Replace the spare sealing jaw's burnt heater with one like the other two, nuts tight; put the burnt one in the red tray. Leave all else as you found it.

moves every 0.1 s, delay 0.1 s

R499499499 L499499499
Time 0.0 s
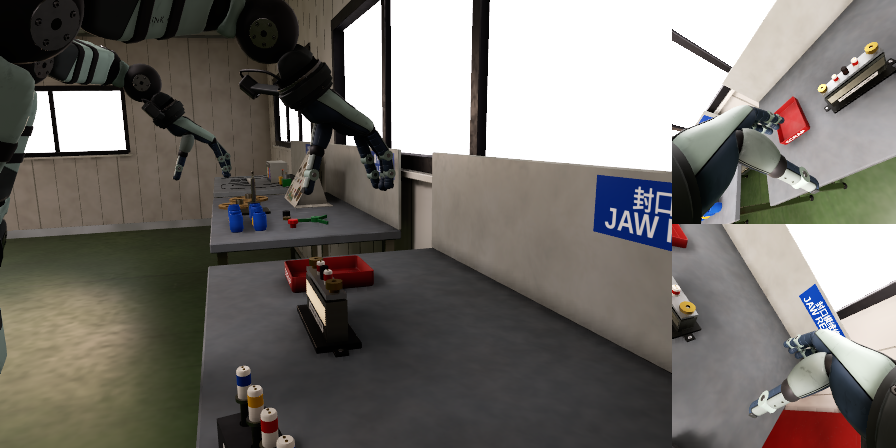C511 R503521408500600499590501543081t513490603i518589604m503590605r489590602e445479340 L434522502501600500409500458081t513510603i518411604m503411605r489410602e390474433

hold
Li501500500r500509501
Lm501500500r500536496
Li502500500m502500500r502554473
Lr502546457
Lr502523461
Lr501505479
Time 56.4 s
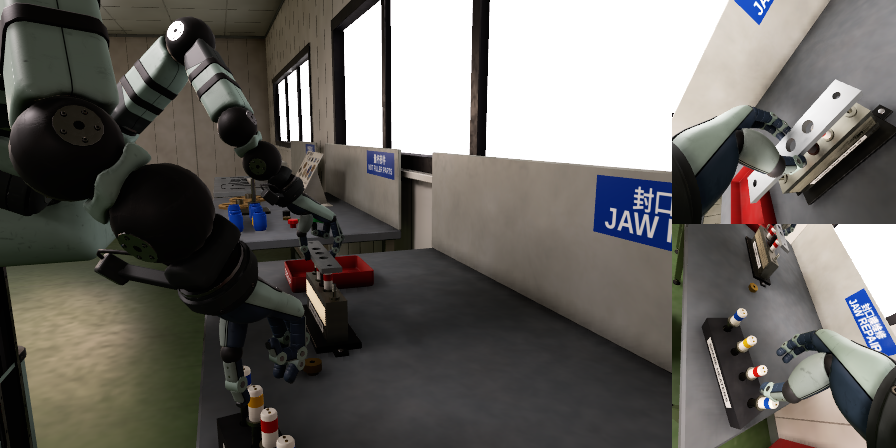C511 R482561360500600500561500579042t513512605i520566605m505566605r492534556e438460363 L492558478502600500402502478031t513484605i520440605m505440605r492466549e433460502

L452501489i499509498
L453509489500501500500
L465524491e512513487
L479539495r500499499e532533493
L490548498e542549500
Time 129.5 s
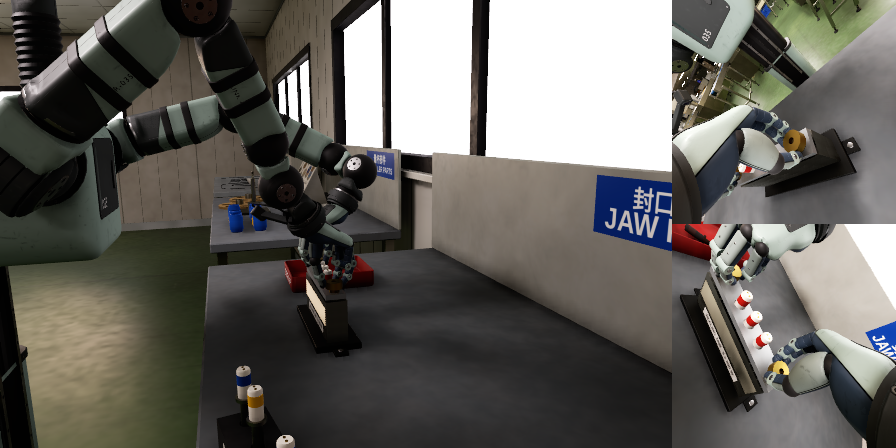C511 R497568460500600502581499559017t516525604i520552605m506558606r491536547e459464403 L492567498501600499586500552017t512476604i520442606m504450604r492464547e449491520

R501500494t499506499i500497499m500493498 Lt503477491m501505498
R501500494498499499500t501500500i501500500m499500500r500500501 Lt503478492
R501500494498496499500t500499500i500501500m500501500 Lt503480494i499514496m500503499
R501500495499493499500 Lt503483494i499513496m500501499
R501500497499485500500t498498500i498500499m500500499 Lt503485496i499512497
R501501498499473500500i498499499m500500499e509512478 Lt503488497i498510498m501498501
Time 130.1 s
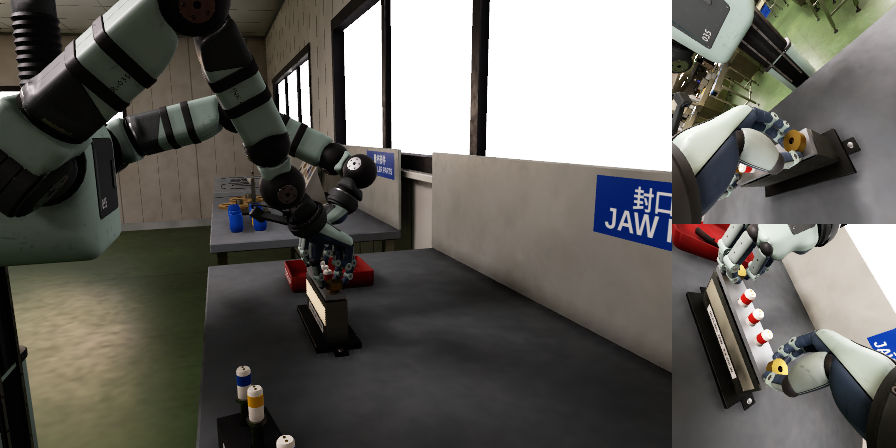C511 R497568459501600501576499565022t518524604i521556606m506561607r491536548e459464401 L492567498500600500586500551017t512476604i521442606m504451604r492464547e449491520

R501501498499466499500t498494500i498503499m500504499 Lt503490498i498509498m501497501
R500500498499464499500t497489500i499509499m500507499r500499504 Lt503491498
R499500500499464499500t497491500i499510499m500505499r500498506 Lt502492498i499508498m501497501
R499499502499465499500t497495500i499508499m500501500 Lt502493498i499507498m501496501
R499499502500467499500i500503500r500499504 Lr500500501
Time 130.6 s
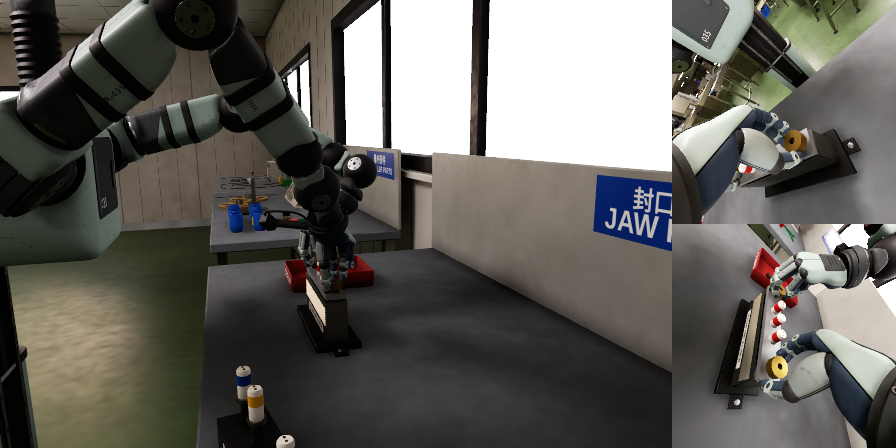C511 R498568458500600500524499597039t514514604i519566605m506566605r491535552e462469393 L491567498500600500586500551019t513477605i520442606m505450604r492464547e449491520

R498499501500470499500i501499500 L496500504500500500500t502491498i499509498m501499500
R499500501500480500500i501497501 Lt504486496i499510497m500505498
R499499501500491500500r500500501 Lt506478493i499514496m499509496
Lt507475491i498515495m499510496
Lr500500499
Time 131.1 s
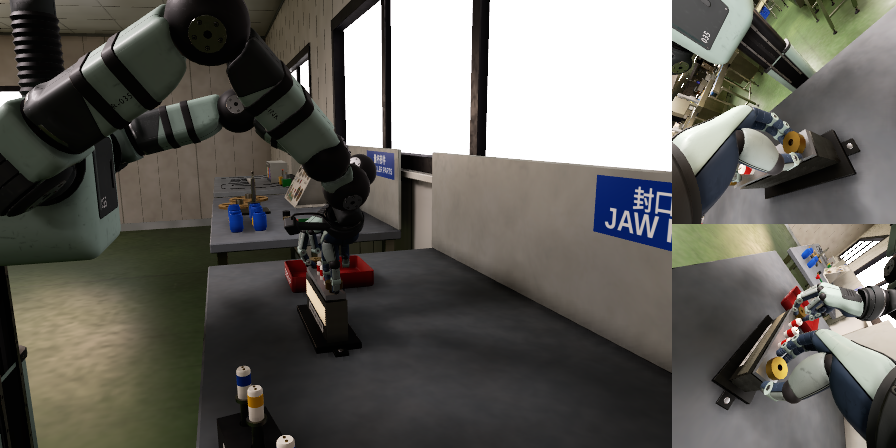C511 R498568458500600501487499599039t513514604i520565605m506565605r491534555e465473395 L491567498500600500586500551019t511477604i520444605m505448605r492464548e449491520

Lm500508497
Lt507476492
hold
R499499503 Lt507479493i499513496m500507497
Lt507481494i499512497m500506498
Lt507483495i499511497m500505498
Lt507484496i498510497m499504498
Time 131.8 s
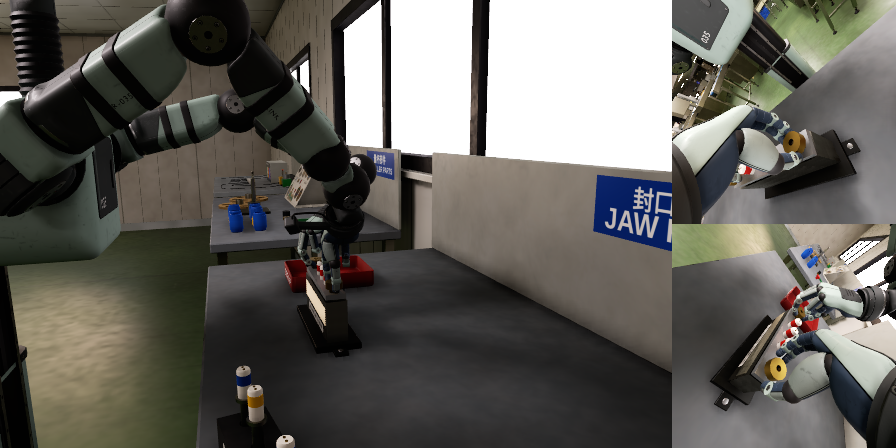C511 R498568459500600501487499599039t513514604i520565605m506565605r491534555e465473396 L491567498500600500586500551020t512478605i520444606m505448605r492464547e449491520

Lt507486497i498509498m499503499
Rt499502500i500498500m500497500 Lt506488497i499508498
Rt499505500i500494500m500494500 Li499509497m500502499
Rt500508500i500491500m500491500 L497500503t506488497i499508498
Rt500510500i500494500m500494500
Rt500503500i500494500m500494500 Lt507484496i499510497m500504499
Rt500498500i500498499m500499499 Lt507481495i498512497m500506498
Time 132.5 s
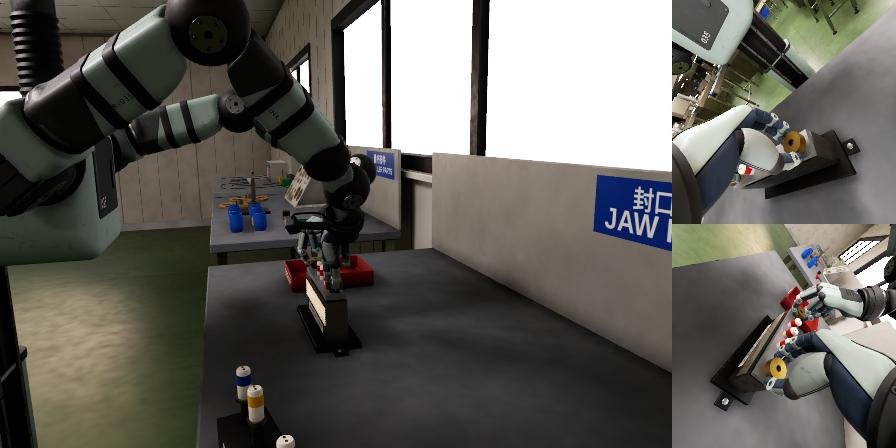C511 R498568459500600501487499599025t513521604i520558606m506558606r491534555e465473396 L491567498500600500586500551020t512478605i520443606m505447605r492464547e449491520

Rt502521493i498487496m499488495r500500499 Lt507481494i498512496
Rt505540479i497478491m499479489r500500498
Rt508549468i496472487m498473485 Lt508483495i499511497m500505498
Rt507547468r500500498 Lt508484496m500504498
Rt506546469i495473487m495473485r500500498
Rt506543474i496476489m497475487r500500498
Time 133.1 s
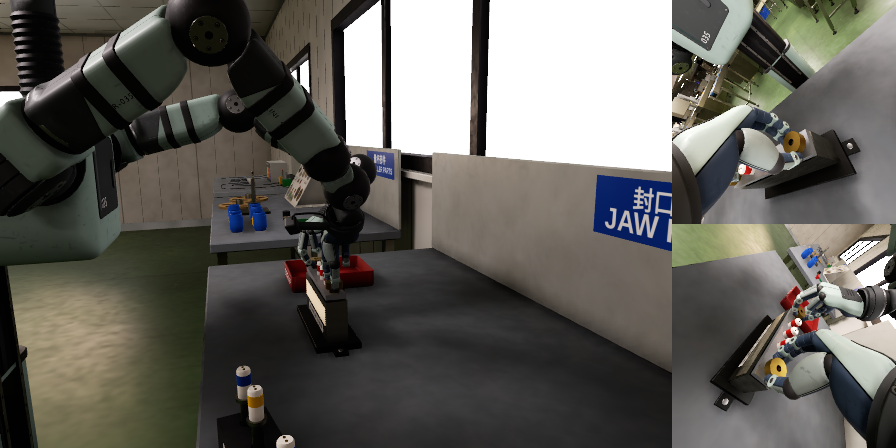C511 R498568459500600501487499599020t514523604i521555605m507556605r491534553e465473396 L491567498500600500586500551020t512478605i520444606m505448605r492464547e449491520

R499499501t505538480i497479492m498478490r500500498 Lt507485496
R499499501499503500500t503532485i498482493m499482492r500500498 Lt507486496i499510497m500503499
R498499501499511500500t502525490i498486495m498486494r500500498 Li499509497
R497499500499519500500t500518494i496490497m497489496r500501498
R497499500499522500500t502513496i497493498m498491497r500501498 Li498510497
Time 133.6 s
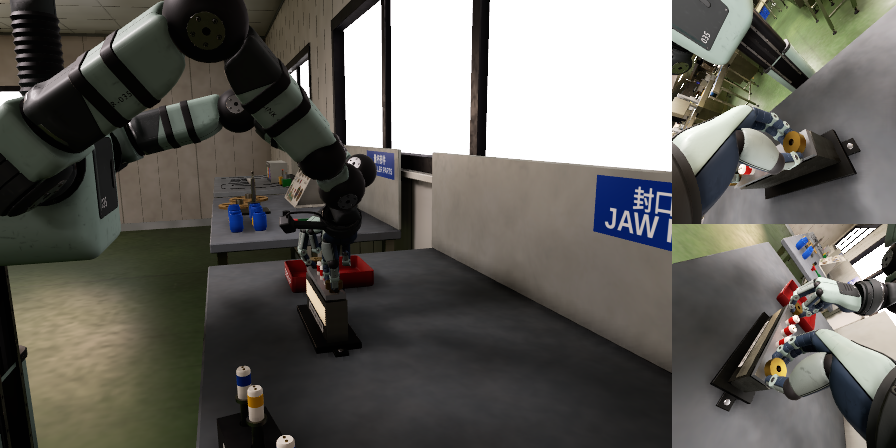C511 R498568459500600500498500600020t511523604i522554605m506557605r491534550e465472395 L491567498500600500586500551020t512478605i520444605m505447605r492464547e449491520

R498499500500521500500t505511497i498494498m499491497r500501498e497498495 Lt507483495i498511497m500505498
R499499500500513500500t507514497m499489496r500501498 Lt508480494i498512497m500506498
Rt509521493i498491497m499485494 Lt508479493i498513496
Rt510528489i497488496m498481492
Rt510531487i497486495m498480491 Lt508481494i499512496
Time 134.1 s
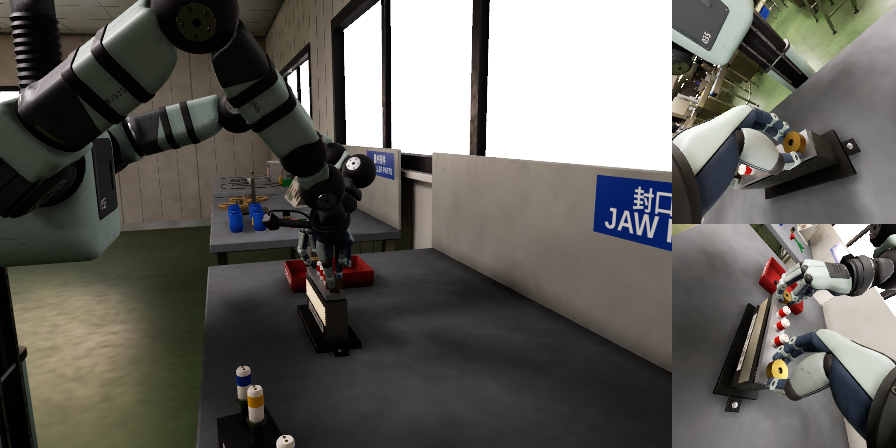C511 R497568459500600500521500598021t509522604i521553605m506558606r491536547e463470393 L491567498500600500586500551019t512478605i519444606m505448605r492464547e449491520

R500499500500503500500t510532485i497485494m498479490 Lt508482495m500505498
R500499500500511500500 Lt508483495i499511497
R499499500500518500500t510531486m501481491 Lm499504498
R499499500500521499500t511529488i496485495m502482492 Lt507484496i498510497
R499499500500519499500t512527489i496487495 Lt507485496
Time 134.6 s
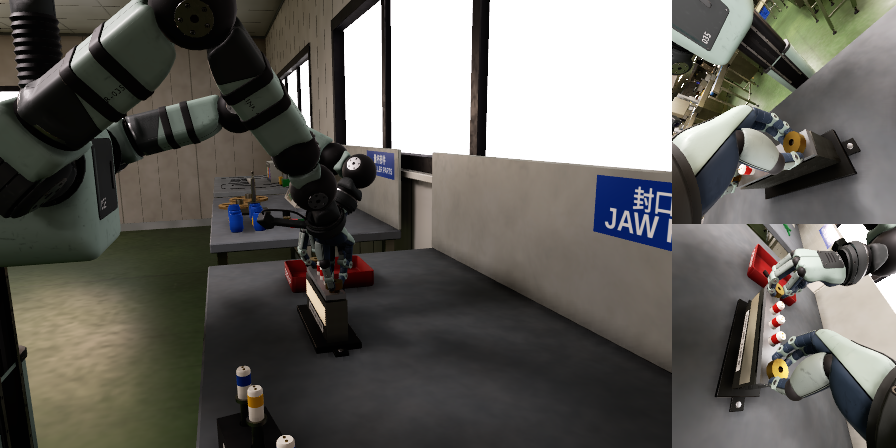C511 R497568459500600500538500592018t507524603i522553605m504557605r491536547e462469393 L491567498500600500586500551020t512478605i520444606m505448605r492464547e449491520

R499499500499512500500t514524491i495488496m500485494 Lm500503499
Rt515520494i495491497m499486495 Lt508484496
Rt517517495i496492497m499487495 Lt508483495i499511497m500504498
Rt516515496i497493498m500488496
R500499499t510510498i498495498m500492497 Lt506488497i499508498m500503499
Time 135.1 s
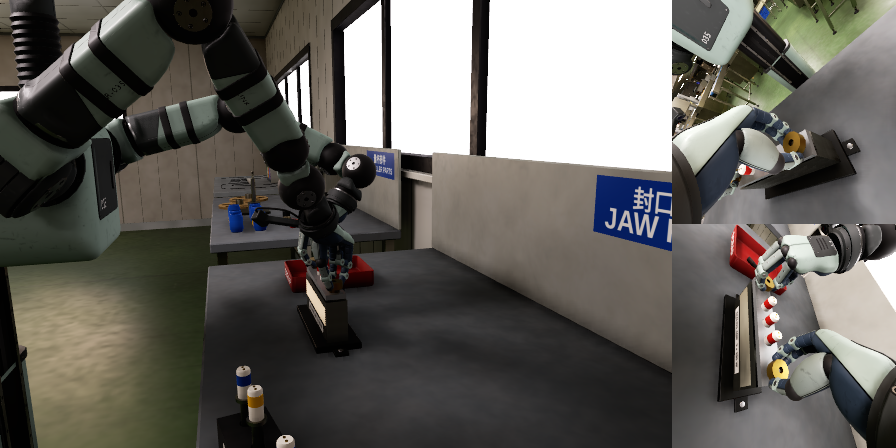C511 R497568459500600500550500586021t508523604i521555605m505557606r491536547e461467395 L491567498500600500586500550020t512478605i519444605m504448605r492464547e449491520

Rt500504499i500497499m500499499 Lt502497500i499502500m500501500
Rt496501499i500498499m500502500 Lt500501500i499500500m500499500
Rt497500500i500498500 Lt500501500i500499500m500499500
R498497501t498499500i500499500m500501501 L497498502t501501500m500499500
R498489501m500501500 L498489502i500499500m500499500
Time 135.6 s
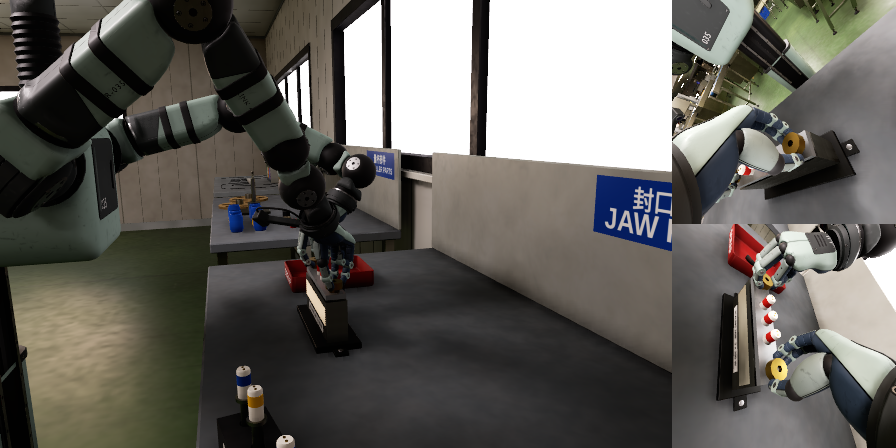C511 R497568458500600499551501586024t506522604i522557606m505559606r491536547e461467395 L491567498500600500586500551024t511480605i519442606m504446605r492464547e449491520

R498479500t500497499i500501499m499504500 L498479502t501503500i500497500m500497500
R496470496t502493500i499506499m500506499r500499503 L495470503t501506500i500493500m500491500r500501503
R494466491t504491501i499510500m500509500r500499504 L491466507t500508500i500491500m501488500r500502505
R492467480t505489501i499512500m501510499r500499504 L485467515t500509500i500489500m501487500r500502505
R489470471t505492501i499509501m501507500r500499505 L479470522t500507500r500501505
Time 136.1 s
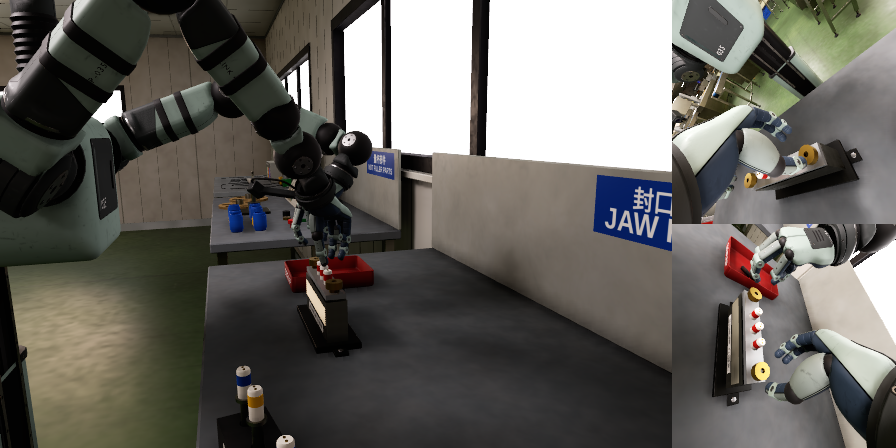C511 R496554456500600499551501586038t508515604i521563605m505567606r491535550e454460391 L488554501500600500586500551039t512486605i519435606m505436605r492466551e446484523

R488474469i499506500 L477473525i501496500
R488478471m500499500r500499504 L478477523r500500503
R491483478500500500500m500499500e484497475 L483483518
R494489485e490500483 L488489512
R498495493 L494495506
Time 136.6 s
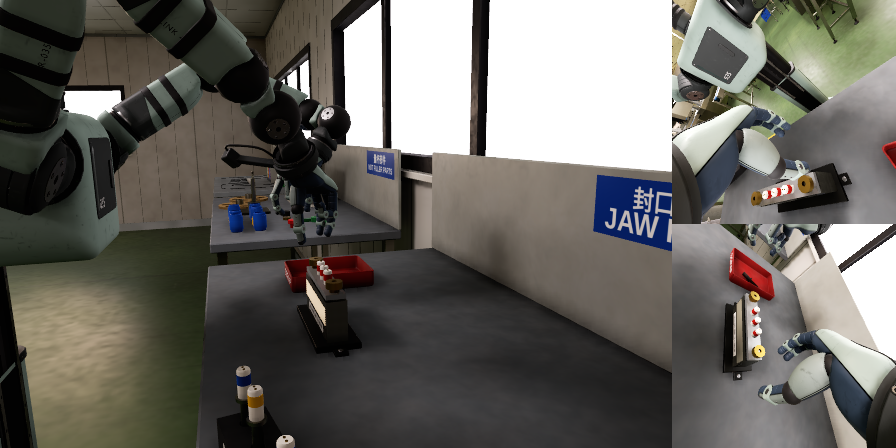C511 R490542441500600500551500586050t512508605i520571605m505571605r491534555e441454376 L478542513500600500586500551050t512492605i520429606m505430605r492466555e437470529

hold
hold
hold
hold
hold
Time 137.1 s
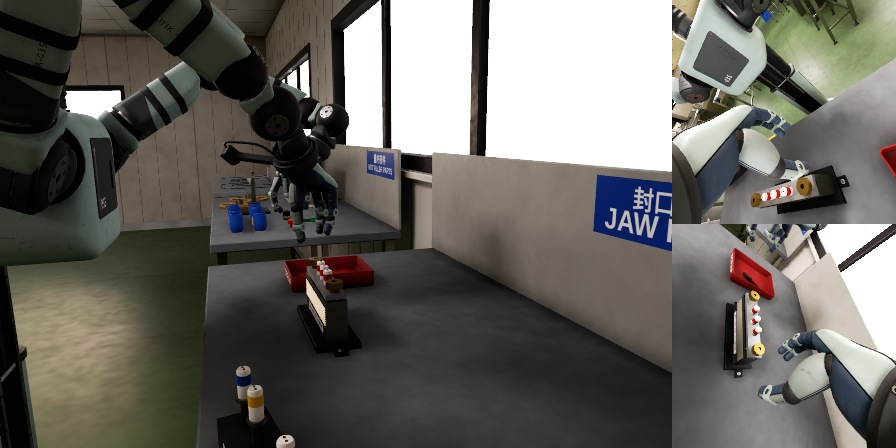C511 R490542440500600499551501586050t512508605i520571605m505571605r491534556e439454374 L478541514500600500586500551050t512492605i520429606m505430605r492466555e435469530

R498499499
L498500500
R499500499
hold
hold
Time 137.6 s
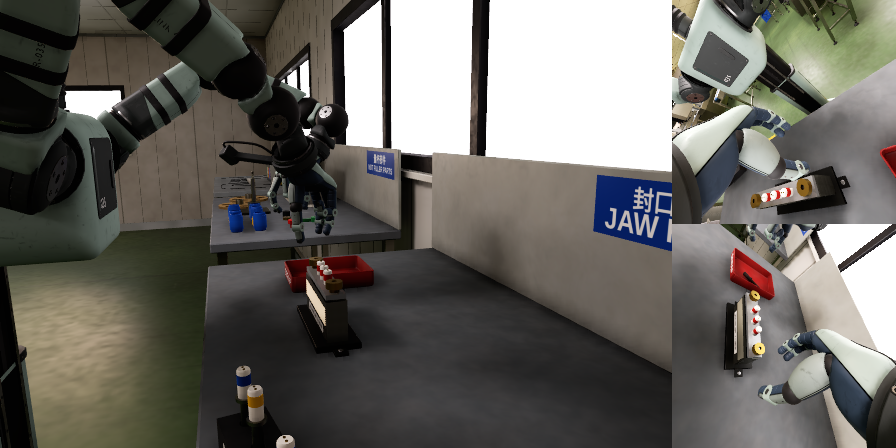C511 R490542440500600499551501586050t512508605i520571605m505571605r491534556e439454374 L478541514500600500586500551050t512492605i520429606m505430605r492466555e435468530

hold
hold
hold
hold
hold
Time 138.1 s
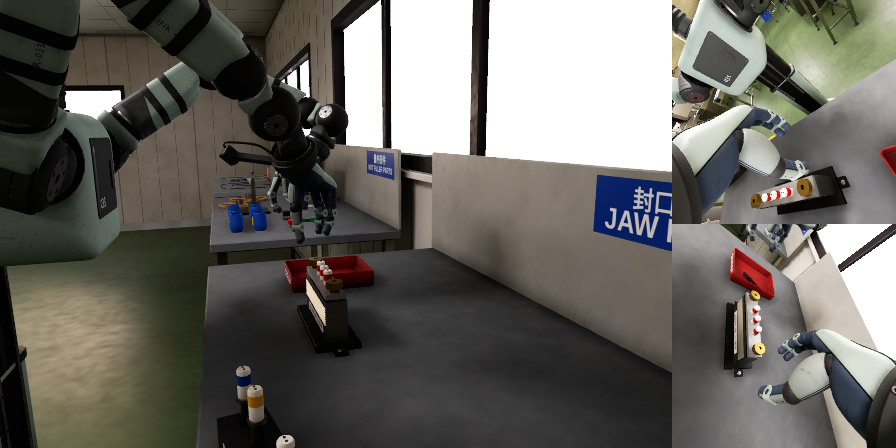C511 R490542440500600499551501586050t512508605i520571605m505571605r491534556e439454374 L478541514500600500586500551050t512492605i520429606m505430605r492466555e435468530

done
